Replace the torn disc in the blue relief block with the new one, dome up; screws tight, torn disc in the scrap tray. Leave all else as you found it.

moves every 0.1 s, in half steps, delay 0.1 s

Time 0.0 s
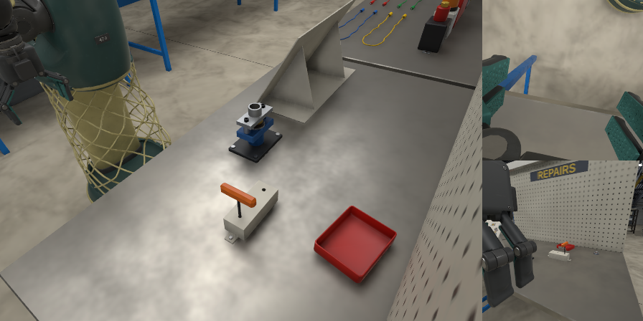C542 R373598412500600501566500575112e299467472

hold
B503500500
B511500502
B522500504
B532500505
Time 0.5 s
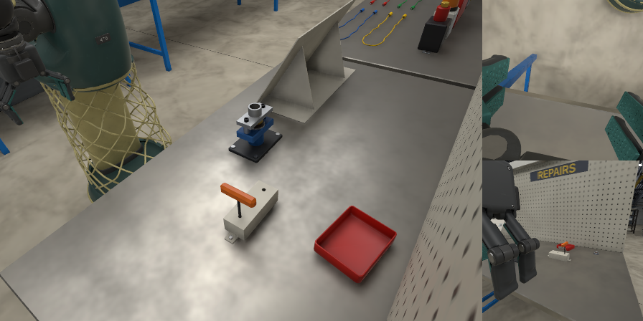C542 R376598410500600500566500575112e301467471

B542500507
B550500508
R503500500 B557501509
B562501511
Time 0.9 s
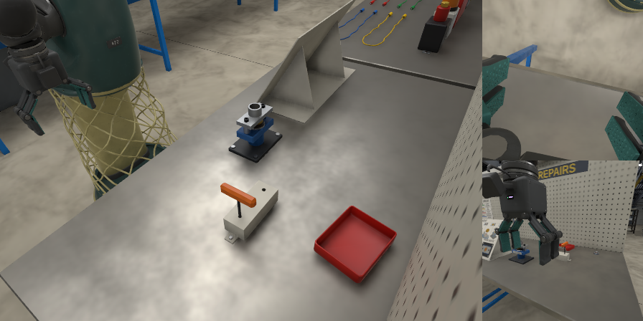C542 R394598398500600500564500577112e316467459

B566501510
B568501510
B567501510
B565501510
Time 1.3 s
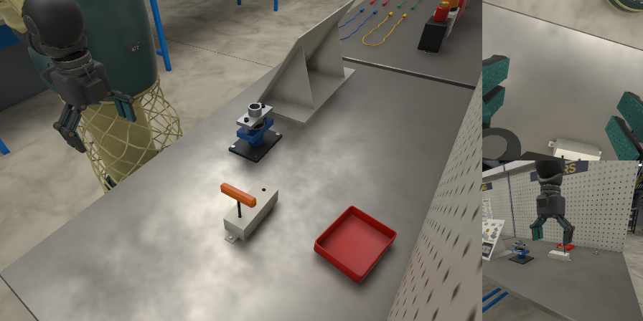C542 R423598383500600501561500579112e342467441

B560500509
B553500508
B545500508
B537500507
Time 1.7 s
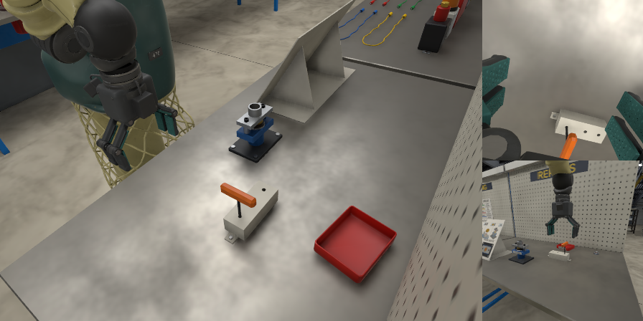C542 R447598370499600501559500581112e366467425

B527500505
B516500503
hold
hold
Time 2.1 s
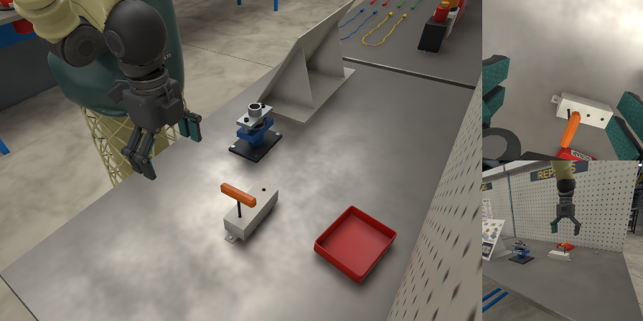C542 R458599364499600501558500581112e377467418

hold
hold
hold
hold
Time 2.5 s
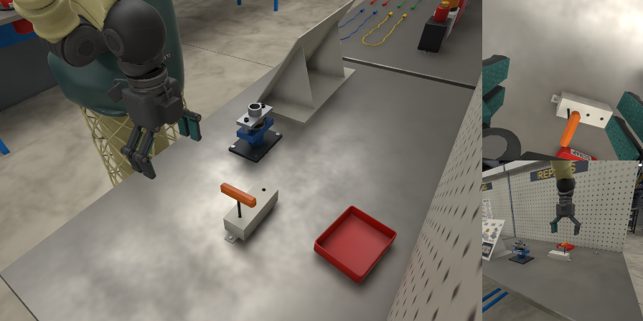C542 R458598365499600501558500581112e378467418

hold
hold
R500500500
hold
R512498500
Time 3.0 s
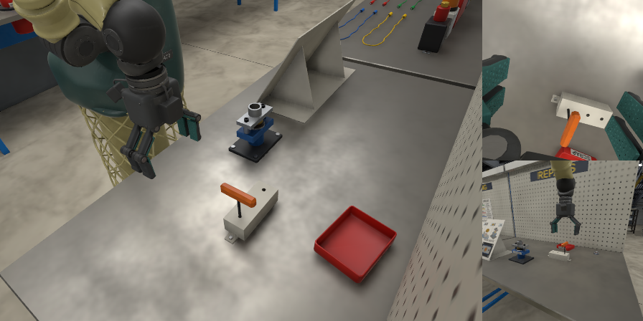C542 R457598365500600500558500581112e377467418

R539494494
R560494490500502500476
R564502489
R558508491500502500460
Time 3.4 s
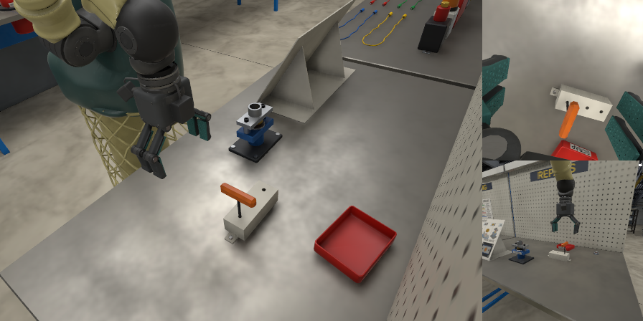C542 R464597363500600501559500581112e383468417

R554510491499502498465
R557514492499500498471
R558518491
R560522490499502498492
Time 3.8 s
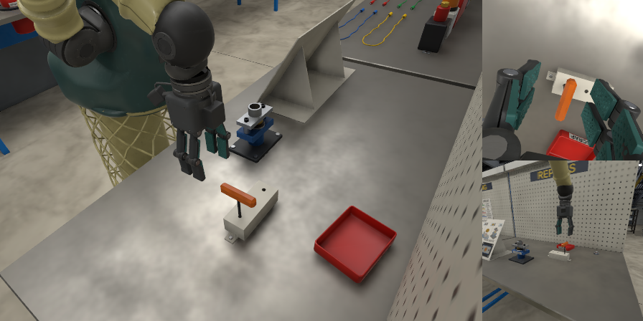C542 R477600361499600500560500580052e394471414

R557530489
R548528493e542526480
R527516497
hold
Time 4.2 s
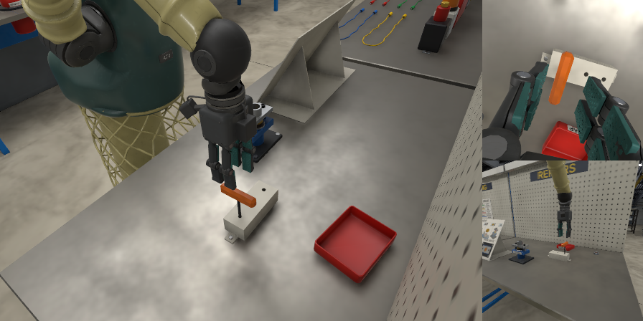C542 R489606359500600500560500580044e405477410

hold
hold
R500500500
hold
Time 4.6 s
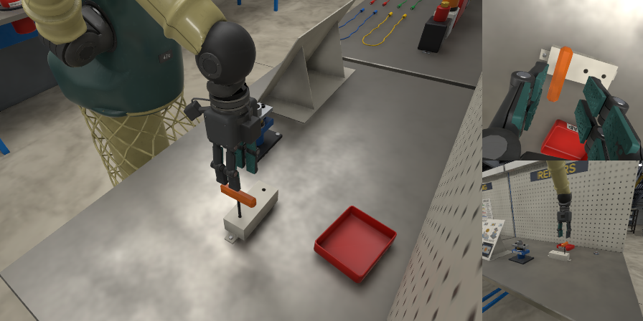C542 R490606359500600500560500580044e406477410

R499502498
R499508498
R501520497
R498534497
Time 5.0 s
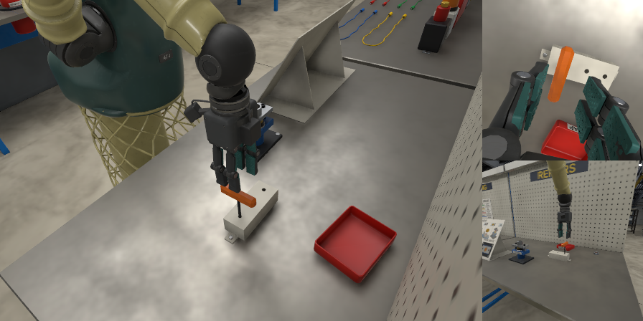C542 R490607359500600500560500580044e406478409

R496542498
R497546499
R499544498
R500544500
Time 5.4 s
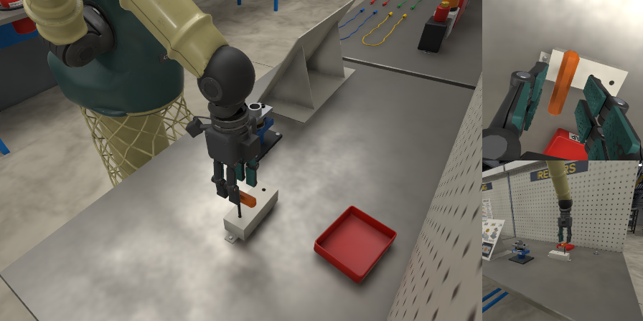C542 R489616358500600500560500580044e409481407

R500534500
R499522503
R499510503
hold
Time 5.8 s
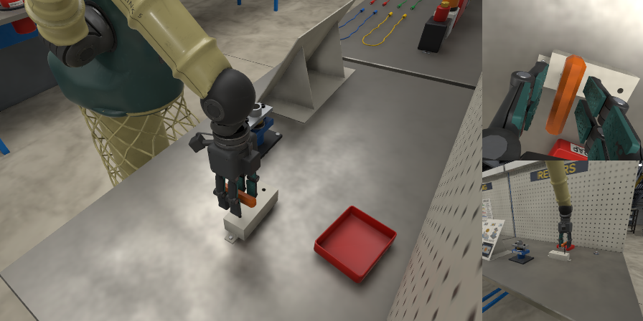C542 R489623358500600500560500580044e413484405

hold
R500498500500500500460
R500500500500500500460
R501500502500500500462
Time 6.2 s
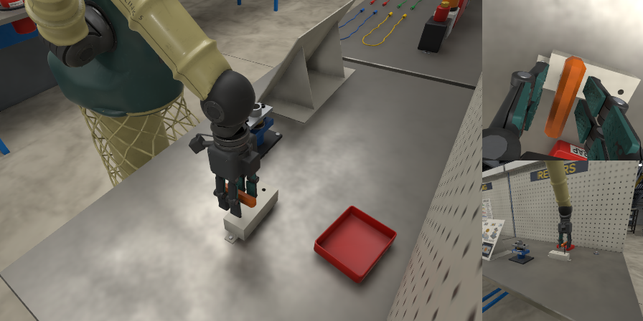C542 R489624358500600500560500580037e413484404

hold
hold
hold
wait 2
Re491504489
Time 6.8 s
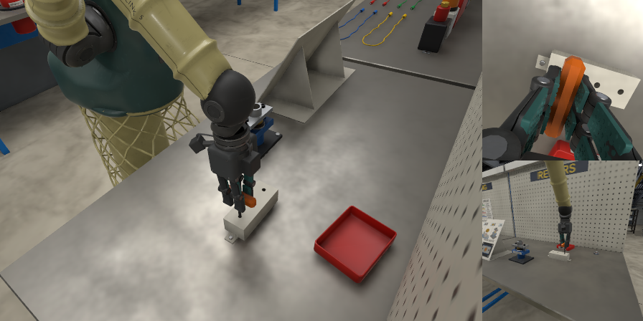C542 R489624358500600500560500580017e413484405

Re475510473
Re462516460
Re456522455
Re456524455
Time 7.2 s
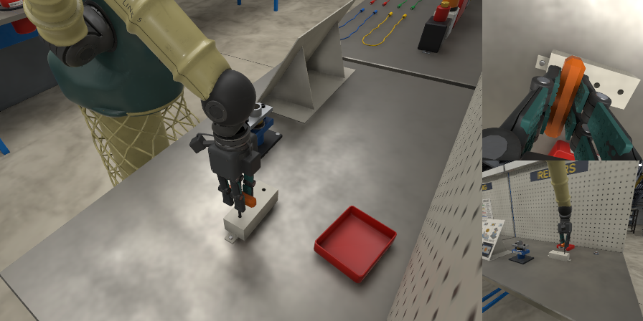C542 R489624358500600500560500580017e409485400

Re456526455
Re456530455
R500500500e457532456
Re459534455
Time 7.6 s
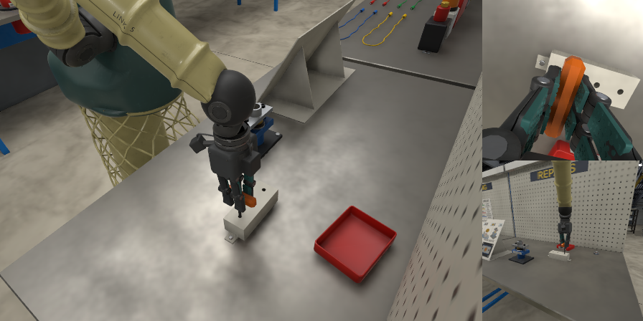C542 R489624358500600500560500580017e400491390

Re459538455
Re460540457
R500498500e460544457
R500496500e463540462
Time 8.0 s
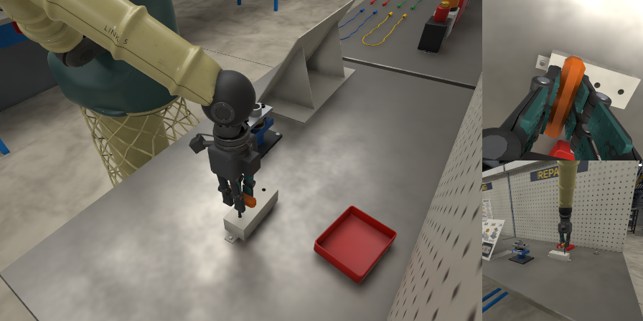C542 R489624358500600500560500580017e391499381

R500488500e474522479
R501474502e483502496
R499452503500502500500e484486508
R501436509500506500500e482476516
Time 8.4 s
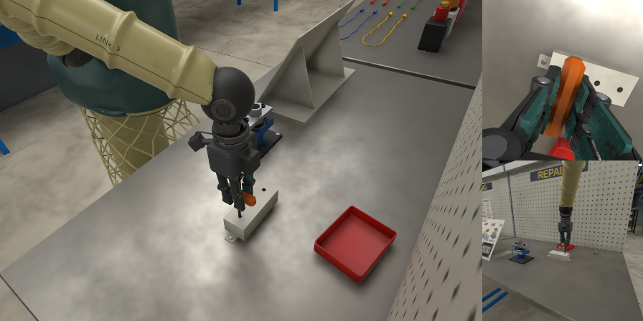C542 R489621358500600500560500580017e385504376

R505432526500520500500e492462529
R513438549500542500500e508448545
R522446581501568502500e529430567
R527452604501588502500e545418588
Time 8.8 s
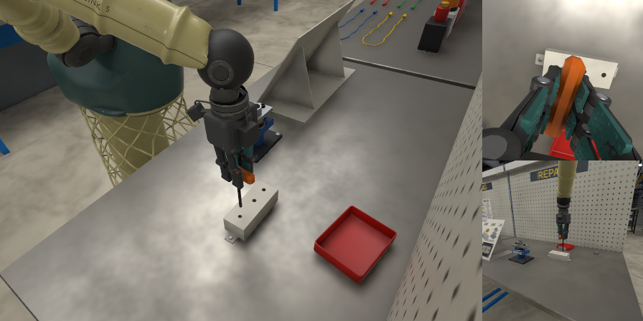C542 R490608363501600500573499569017e383496382

R529456615500600500500e552412607
R528458617502602499500e556414619
R528458617502604499500e556420631
R531456621503608501500e556428642
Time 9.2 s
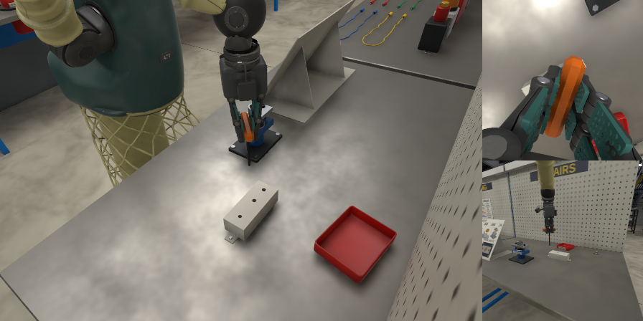C542 R496598387500600500600500504017e394477405

R532458622503610501500e555436655
R532462622502608499500e552446662
R528474609502594499500e546462644
R522486588502578499500e538478618
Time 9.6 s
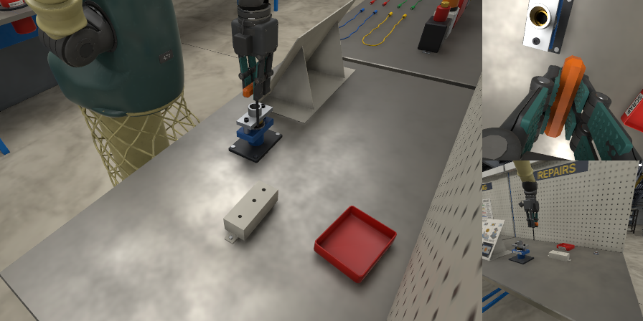C542 R502589413500600500572500430017e406463438

R514496551502548499500
hold
R500500500
hold
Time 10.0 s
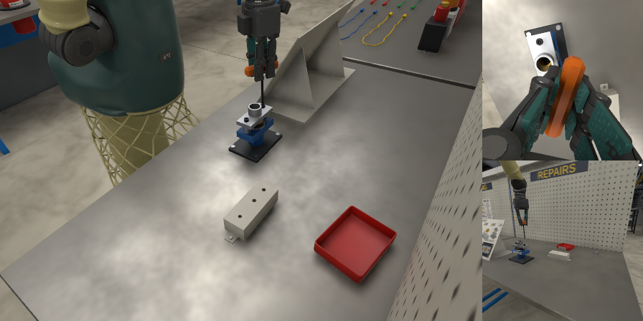C542 R506588425500600499541499409017e411460456

hold
R502500518501500502500
R502504532
R503506553
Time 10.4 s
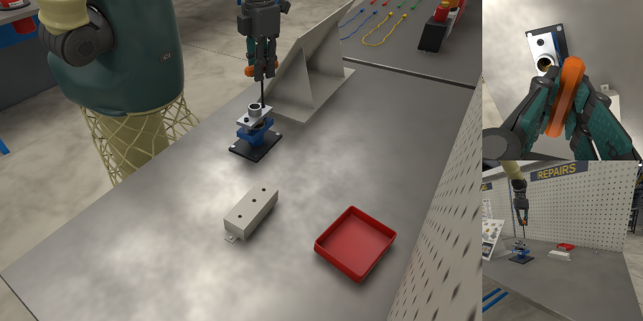C542 R506588426500600500541500409017e411460456

R506508568
R505514559
R504522536
R501524513e513506494
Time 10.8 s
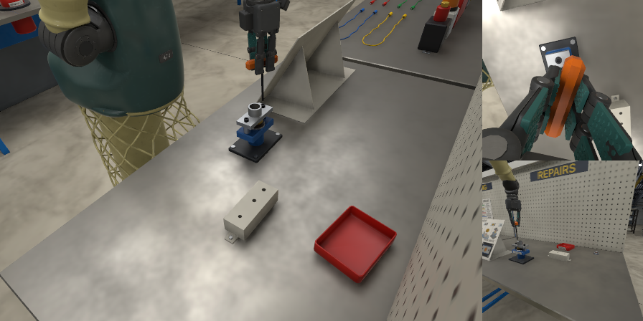C542 R506590438500600500541500409017e413459464

R499520503
hold
hold
hold
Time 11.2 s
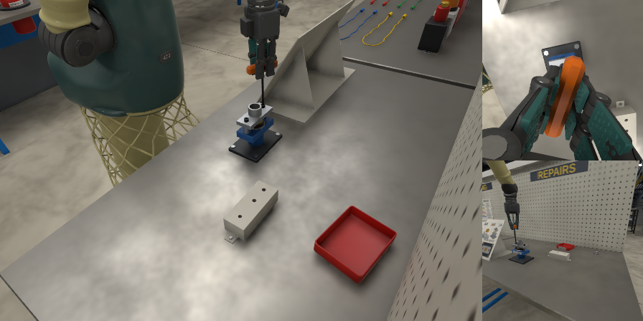C542 R507594440500600501541501409017e415460463

hold
R502504499
R500508500
R500512500
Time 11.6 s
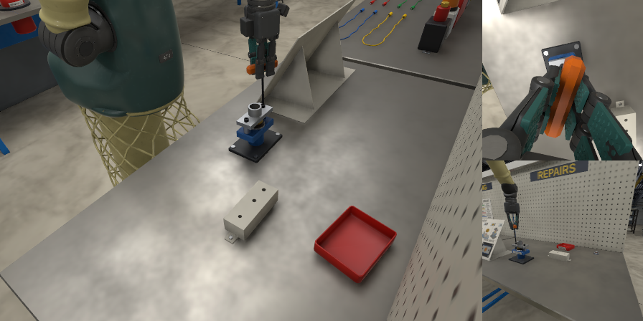C542 R507594440500600501541501409017e416460463

R500514500
hold
hold
R500506500500470500500
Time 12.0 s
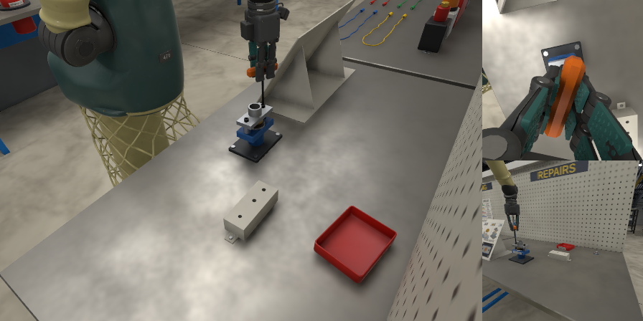C542 R507596440500600501541501409017e417461463

R500506500500436500500e486506438
R500506500500416500500
R499506498502406499500e478516400
R502504499502400499500
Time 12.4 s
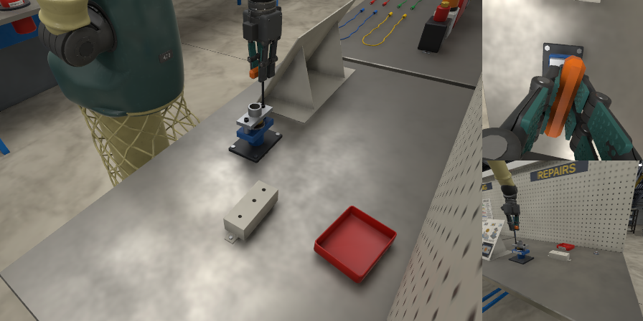C542 R507596440499600500572500431017e414461453

R502504499503400501500e480530392
R502504499503400501500
R502504499503402501500e482540395
R502504499503400501500
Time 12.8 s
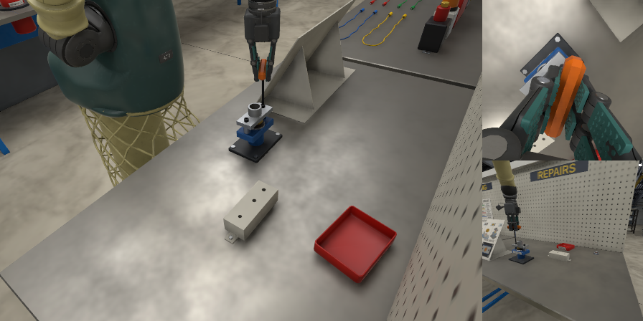C542 R507596440499600499600501497017e410466433

R502504499503400501500
R500504500503400501500e488550405
R500504500502400499500
R500504500503402501500
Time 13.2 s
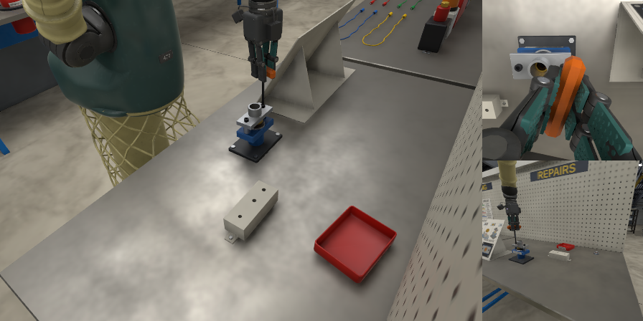C542 R507596440499600499575501566017e408475414

R502504499503408501500e497554426
R500504500503442501500
R500504500502478499500
hold
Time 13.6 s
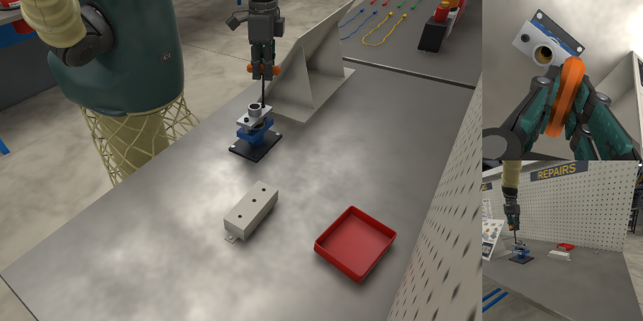C542 R507596440499600501524500597017e407485400

hold
R501504502499470503500
R500506500501436502500e502538458
R498506501501410502500
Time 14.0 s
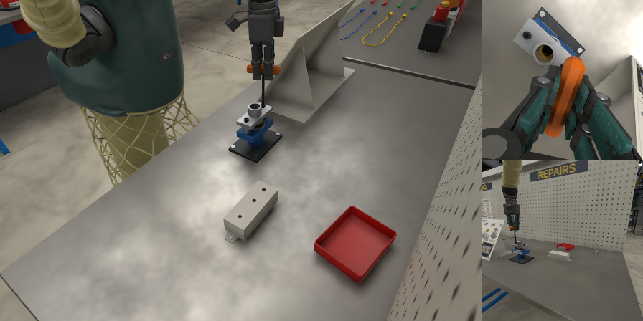C542 R507596440499600500514500599017e407486399

R497506499503392501500e502560437
R497506499501386502500e503564438
R497506499501386502500
R497506499500386500500e506560453
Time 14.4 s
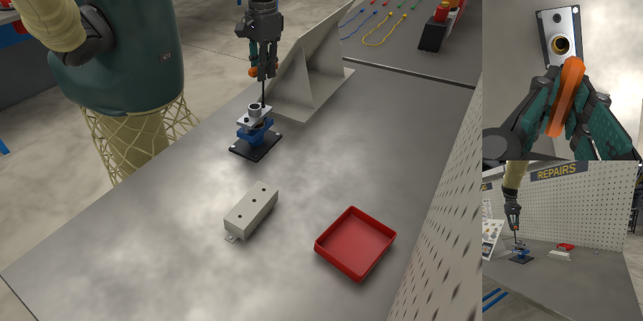C542 R507596440499600501443499582017e407497387

R497506499498388501500
R497506499498390501500e509554463
R499506498498390501500
R499506498501388502500e508552468
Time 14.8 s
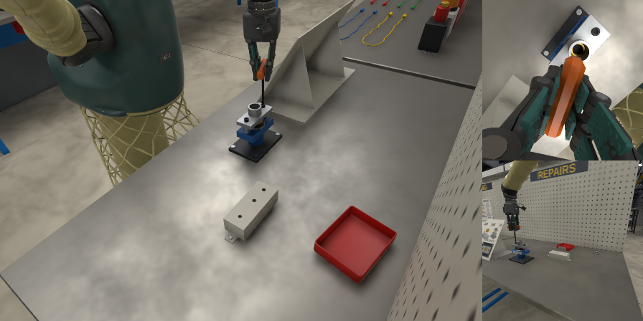C542 R507596441499600501401499512017e408508378

R499506498501388502500
R500506500500390500500e510548475
R498506501500390500500
R499506498500392500500e506546477
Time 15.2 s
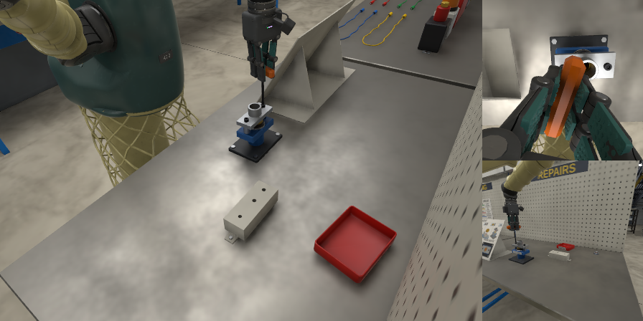C542 R506596441499600501424500435017e409518372

R499506498500392500500
R499506498500394500500e509544480
R499506498500394500500
R499506498501408502500e507536486
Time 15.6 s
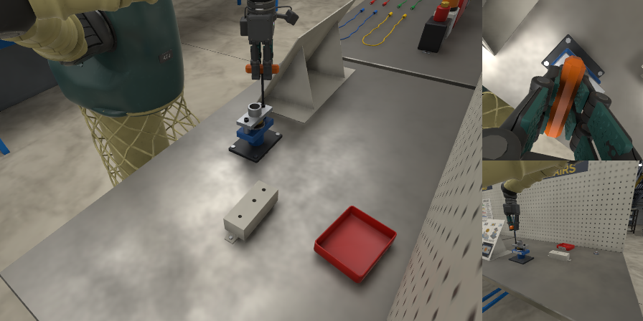C542 R506596441499600500494500400017e411527368

R500506500501446502500
hold
hold
R498500501498514501500
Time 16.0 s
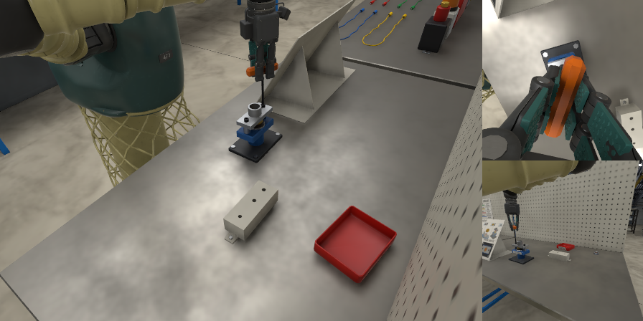C542 R506596440499600501536501407017e411531366

R500496500500532500500
R500488500501544502500e498484508
R501484502498554501500e499478510
R499490503498576501500e497470514
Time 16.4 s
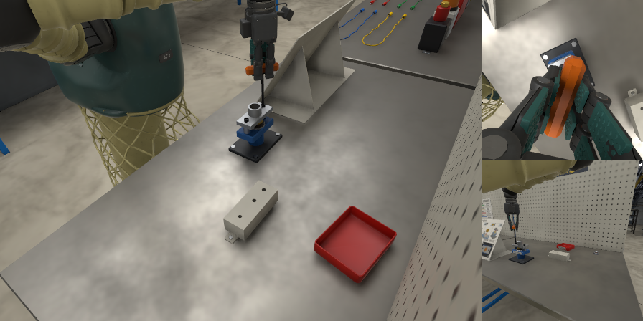C542 R506595440499600501516502401017e411529367

R499494503500594500500e492462517
R501496502500602500500
R500498500500604500500e493460519
R501498502500606500500
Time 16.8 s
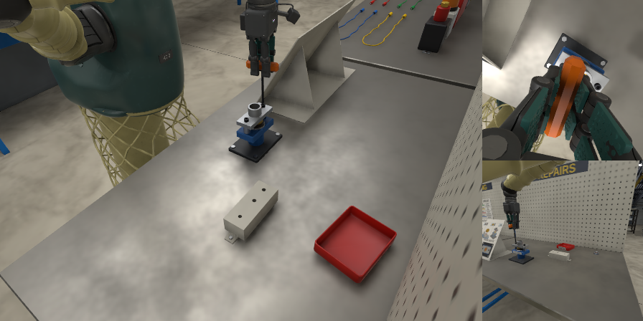C542 R506594441498600501452500412017e409521371

R501500502500606500500e493460522
R501498502498606501500
R500498500498608501500e491456527
R500498500499610498500
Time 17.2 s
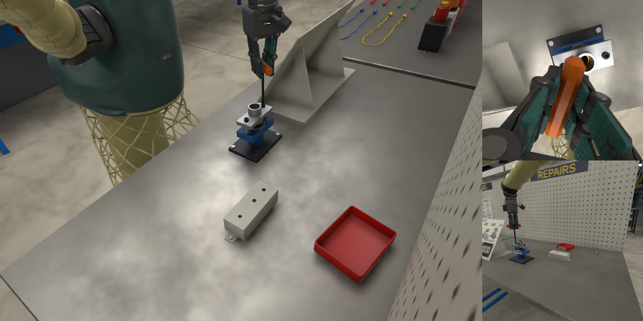C542 R507594441498600501404499473017e408512376

R500500500499610498500e492452532
R500498500500610500500
R501498502500610500500e496450541
R501498502500612500500
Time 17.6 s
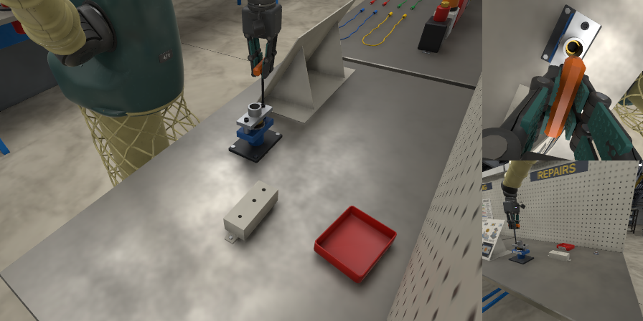C542 R507594440499600501415499553017e406501383

R500498500500612500500e498446552
R500498500500614500500
R500498500498616501500e501442564
R500498500498616501500
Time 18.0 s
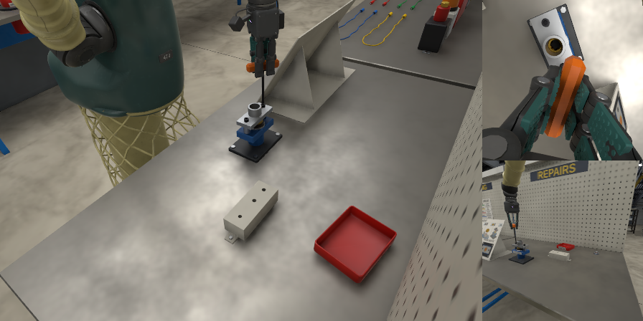C542 R507594440499600501484499599017e405489394

R500498500500616500500e501440575
R500498500500616500500
R500498500500616500500e507446588
R499498503498616501500
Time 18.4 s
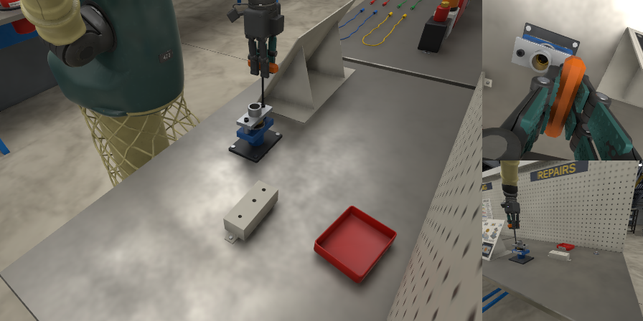C542 R507593440499600501566500575017e406476411

R498500501498614501500e512452599
R498498501497614499500
R498500501499616498500e516462606
R499498503500616500500
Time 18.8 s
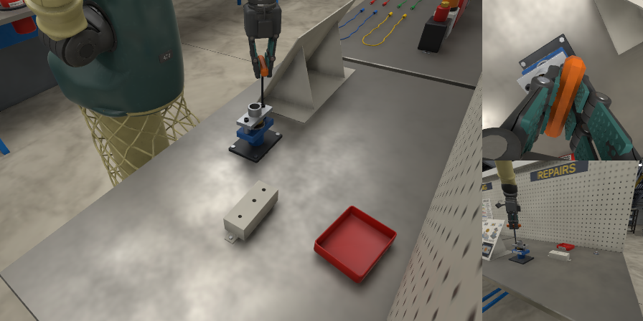C542 R507593440499600501600501498017e409466433

R500498500500614500500e524478611
R500500500498610501500e525484608
R499500503498594501500
R501500502499574498500
